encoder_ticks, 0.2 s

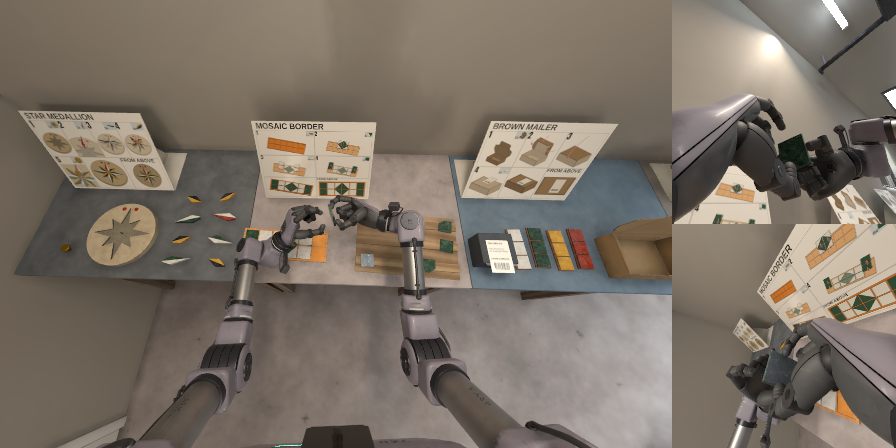R joints 10 -5 93 68 -75 36, 500 1 244, -26 97 0, 89 24 -38, 26, tips 15 19 109, 23 75 110, 5 45 63, -12 43 56, -28 40 51. L joints 10 3 68 134 -73 -90, 493 24 245, 26 -97 0, -37 -10 -92, 32, tips 15 -15 110, 24 -79 111, 5 -44 74, -11 -40 66, -27 -38 59. Torso joints 613. Base. Head -2 68. Camera 217 -2 881, 37 -1 -93, -3 -100 0
2165,1997,3110,2818,1198,2462,26,15,19,109,23,75,110,5,45,63,-12,43,56,-28,40,51,2163,2079,2821,3572,1219,1025,32,15,-15,110,24,-79,111,5,-44,74,-11,-40,66,-27,-38,59,613,0,0,2048,2026,2822

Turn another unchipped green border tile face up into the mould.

2166,1998,3110,2819,1197,2462,11,16,29,106,22,64,106,5,45,64,-12,43,57,-27,40,51,2186,2059,2773,3584,1202,980,31,15,-15,110,24,-79,111,5,-44,74,-11,-40,65,-27,-38,59,613,0,0,2048,2025,2822
